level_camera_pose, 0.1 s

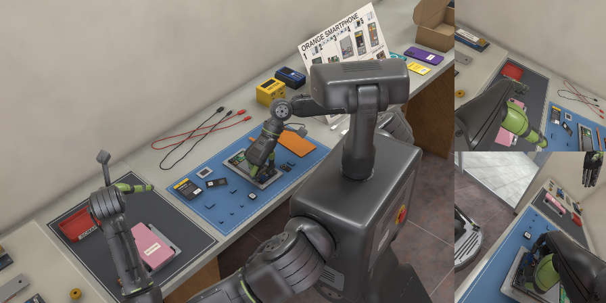R 21 1125 1149, 0 100 -3, -72 -3 -70, 16, tips 17 25 107, 18 68 108, 6 45 64, -10 42 58, -22 41 52. L -322 920 918, 47 56 68, 88 -38 -29, 96, tips 15 12 123, 21 -106 124, 4 -106 125, -13 -107 122, -28 -104 102. Base. Camera 1148, -5 66 75, 100 8 0
R505781537500600497428497430016t500500500i500500500m500500500r500500500l500500500 L419730480547556568588462471096t500500500i500500500m500500500r500500500l500500500 B500500500

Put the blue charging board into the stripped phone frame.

R506783538500600497428498430001t500503498i501496499 L419730479547556568588462471096
